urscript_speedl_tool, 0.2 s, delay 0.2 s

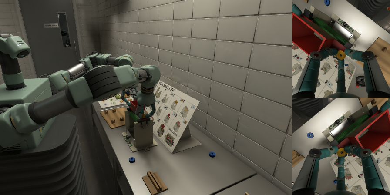R -22 422 835, -13 95 29, 67 -13 73, 20, tips 0 -18 146, 15 8 145, -16 9 145. L -86 423 979, 13 95 -30, -99 14 0, 22, tips 0 18 145, 16 -11 145, -17 -9 146. Base. Camera 618, -1 37 93, 100 2 0

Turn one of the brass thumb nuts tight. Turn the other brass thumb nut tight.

speedl(in_tool([0.005, 0.000, -0.012, -0.01, 0.03, -0.13]), a=5) # right
rq_move(215) # right
set_thumb([0.000, -0.019, 0.003]) # right
set_index([0.026, 0.005, 0.006]) # right
set_middle([-0.018, 0.010, 0.003]) # right
speedl(in_tool([0.000, -0.002, -0.008, 0.01, 0.03, -0.12]), a=5) # left
rq_move(212) # left
set_thumb([0.000, 0.015, 0.003]) # left
set_index([0.023, -0.023, 0.008]) # left
set_middle([-0.021, -0.010, 0.005]) # left
set_base([0.000, 0.000, 0.00])
